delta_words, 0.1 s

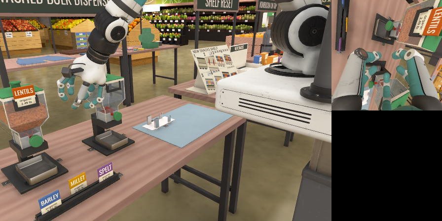R -273 222 694, -53 83 16, -15 -28 95, 52, tips 0 -34 146, 32 -10 147, 20 27 147, -20 27 146, -32 -10 147. Base. Camera 480, 0 36 93, 100 1 0

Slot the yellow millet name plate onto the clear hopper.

R down 28 near 31 tipaway 5 ccw 7 tipright 3 close 1t500500500i500500499m500500500r500500500l500500500 B500500500
